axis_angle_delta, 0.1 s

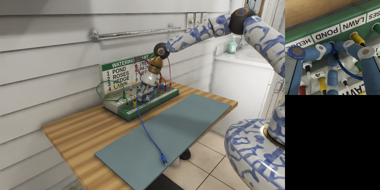R 613 189 55, 17 32 -93, 50 78 36, 7, tips 0 -10 144, 11 6 145, -10 7 145. Base. Camera -53 631 446, 76 -50 -42, -56 -83 -1

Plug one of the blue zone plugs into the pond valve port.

position: 0.0 0.1 -1.2; rotation: -0.60 0.78 0.16 0.5; gripper: 1.5; thumb: 0.0 1.8 -1.0; index: -2.8 -1.6 -2.2; middle: 2.7 -1.7 -2.2
base: 0.0 0.0 0.0
